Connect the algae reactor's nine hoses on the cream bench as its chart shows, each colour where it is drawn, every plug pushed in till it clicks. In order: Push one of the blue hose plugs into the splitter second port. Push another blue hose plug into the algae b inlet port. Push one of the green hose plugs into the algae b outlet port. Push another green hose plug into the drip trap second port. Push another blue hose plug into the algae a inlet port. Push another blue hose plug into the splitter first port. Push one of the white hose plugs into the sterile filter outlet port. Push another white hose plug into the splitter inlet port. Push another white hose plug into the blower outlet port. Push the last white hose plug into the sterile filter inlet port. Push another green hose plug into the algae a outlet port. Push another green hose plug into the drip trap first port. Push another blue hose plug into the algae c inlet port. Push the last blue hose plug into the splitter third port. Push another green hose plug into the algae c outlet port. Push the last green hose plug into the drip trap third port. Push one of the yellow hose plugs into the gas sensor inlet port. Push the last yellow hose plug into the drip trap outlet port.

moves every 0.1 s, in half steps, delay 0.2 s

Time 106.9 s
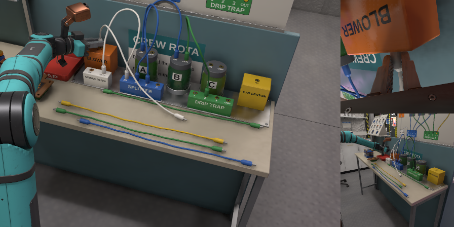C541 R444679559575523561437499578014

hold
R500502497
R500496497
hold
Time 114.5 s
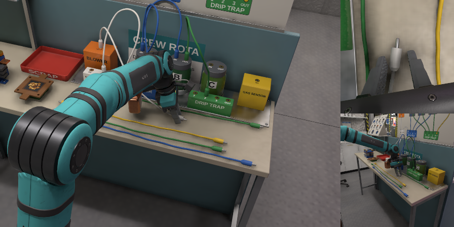C541 R518710489536593497493500400032

hold
R502498499500500500500
R500498497
hold
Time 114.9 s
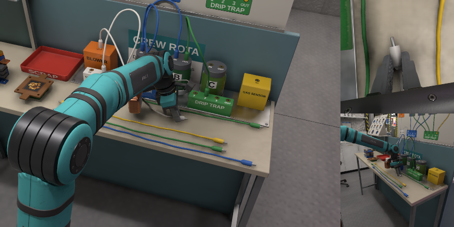C541 R518710489536593498494500400014

hold
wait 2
R499490498
R498484497
R488472494500506503500
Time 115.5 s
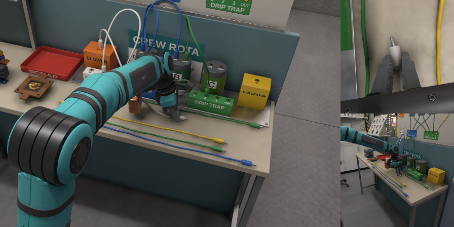C541 R518710489536593498493500400014

R475464488502514506500
R453462482502528510500
R432464472504542517500
R412472464505554521500
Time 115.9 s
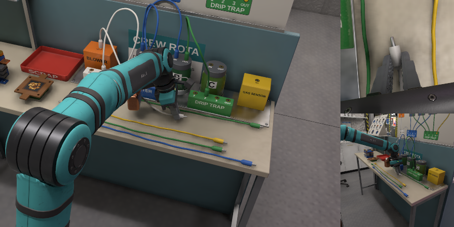C541 R516706488535594496490500401014

R398476459507560524500
R392478463510564525500
R391480473513564525500
R394480488517564525500
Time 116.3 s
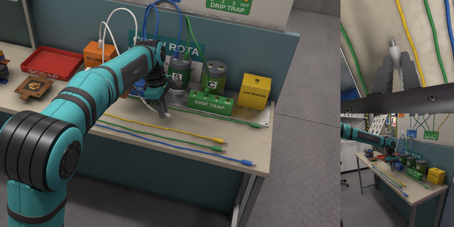C541 R500701482520597491457501410014

R397482503522564524500
R398482515525564522500
R400480524526564521500
R403480529528564519500
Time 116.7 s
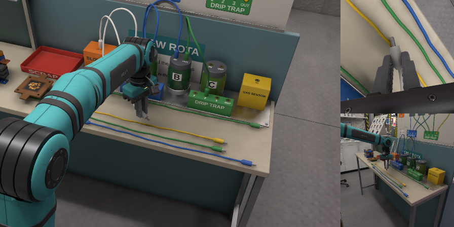C541 R482698480504600497426501433014

R407480531530564515500
R411480537532564512500
R416478544533562509500
R421480548533560506500
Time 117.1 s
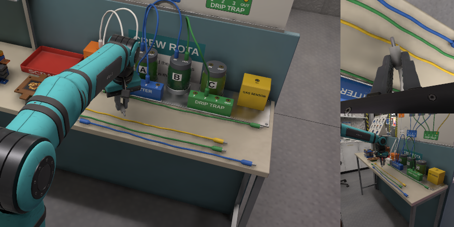C541 R467695485496599511407500462014

R429480552536558502500
R436478555538556498500
R442476560541550496500
R449474567546542492500
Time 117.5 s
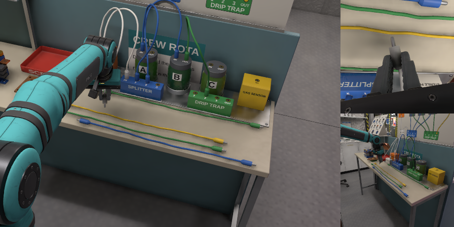C541 R453692493500595531400500499014

R456472570548534488500
R464472567549526486500
R467472562546520485500
R471474557543516485500
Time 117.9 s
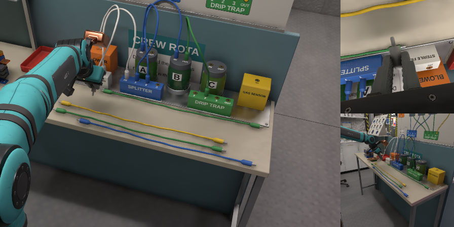C541 R443688504515584552404501527014

R473476553539516485500
R477478550536514485500
R475478549534514486500
R479480551533514484500
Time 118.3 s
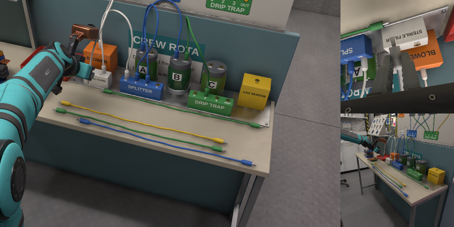C541 R438684516531564570408501540014

R482482554533514484500
R491490557529512485500
R501498558524510488500
R512510552514508492500
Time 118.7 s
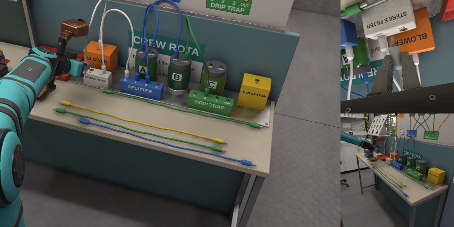C541 R434681526542546578412500548014

R516516545509504496500
R516514530
R513508515
R506502505
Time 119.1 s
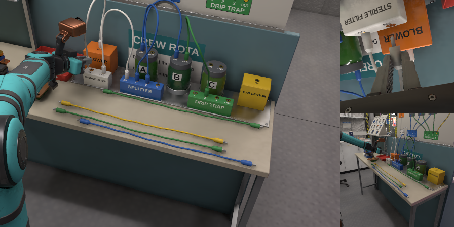C541 R435683534547538580414500551014

hold
R502498499
hold
hold
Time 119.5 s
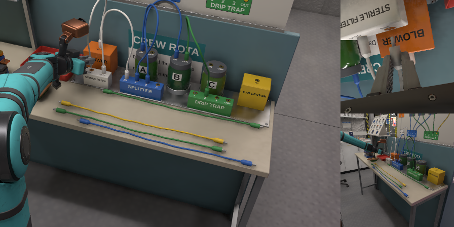C541 R436684537547537580414500551014

hold
hold
hold
R502494496
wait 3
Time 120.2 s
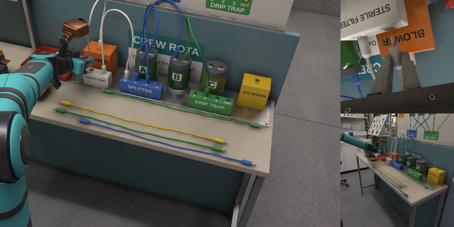C541 R437684537547537580414500551014

hold
R499502498
R500506500502500499500
R500512500
R502516499
R500518497
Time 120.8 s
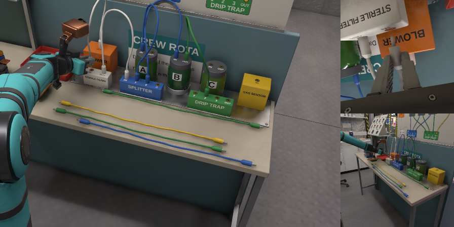C541 R437685537548536580414500551014

R500520497
R502520499
R500522497
R500520497
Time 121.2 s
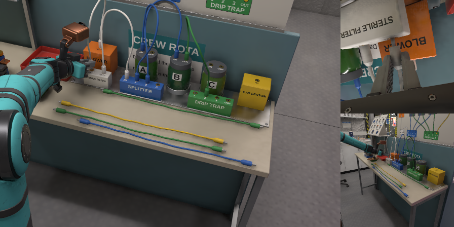C541 R437688537548536580414500551014

R502520499
hold
hold
R502502499
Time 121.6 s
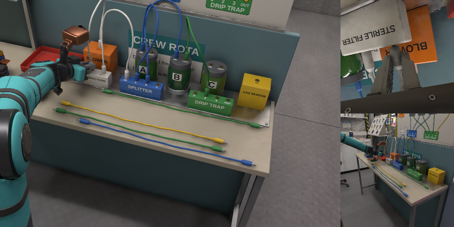C541 R437691537548535581414500551014

R499496498
hold
hold
R500496497
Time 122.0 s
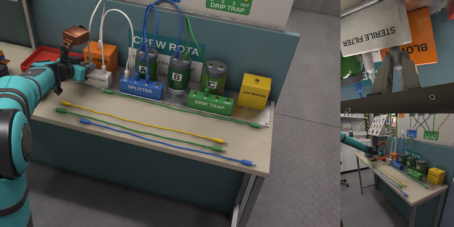C541 R437691537548536580414500551014

hold
hold
R500496497500500500514
R500496497500500500506
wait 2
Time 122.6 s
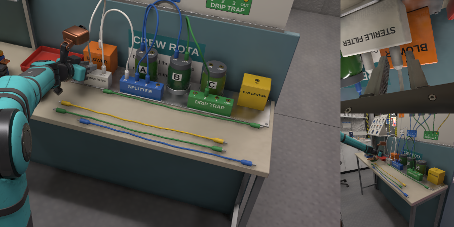C541 R437691537548536580414500551028

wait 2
R498494494
R495490489
R486482473
R477474457
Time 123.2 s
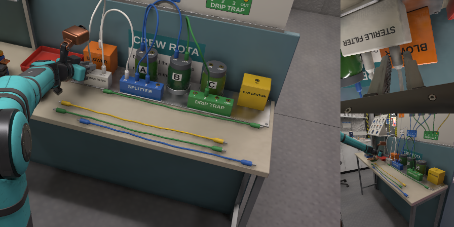C541 R437690536548536580414500551020

R464464437
R454456420
R448458412498502501500
R450462411493508505500
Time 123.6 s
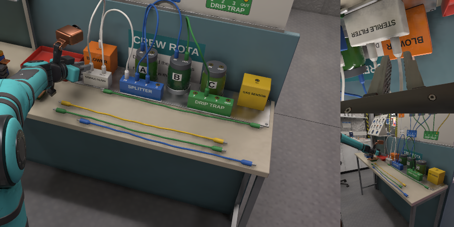C541 R432686529548536580414500551020

R459476424487516509503
R469490438477526516500
R481504452470534523500
R486516463466542531500
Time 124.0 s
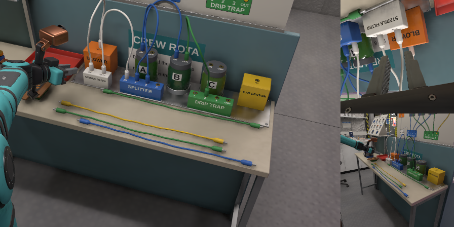C541 R424680514551541576417500556023

R490520468464546535500
R491524470464550540500
R490524468466550543500
R492524467469550546500
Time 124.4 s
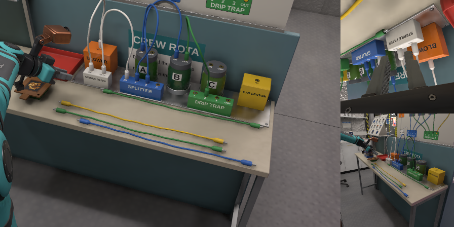C541 R421684507557567548437499577023

R493522469473550548500
R492522471475550549500
R492522471481550550500
R491522470484550550500
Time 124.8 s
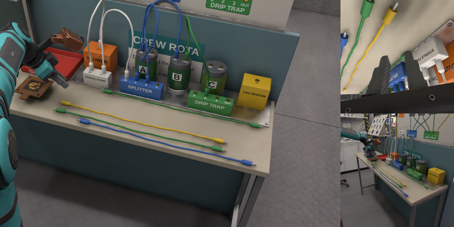C541 R420688502547585522459499591023

R491522470488550552500
R491522470493550553500
R493522473498548553500
R493522473502548552500
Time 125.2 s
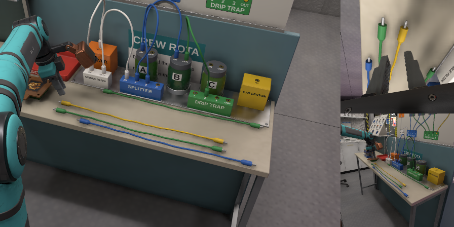C541 R417693497519598502492500600023

R493524476503542547500
R495526479505534538500
R497526485504524527500
R499522491503514515500
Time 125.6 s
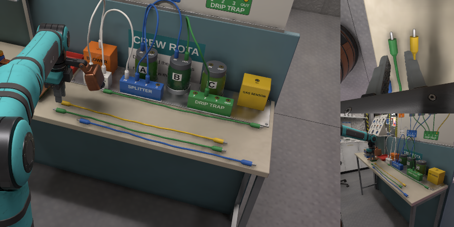C541 R416697493493600502516500599023

R501514494
R500506497500502503500
hold
R500498497
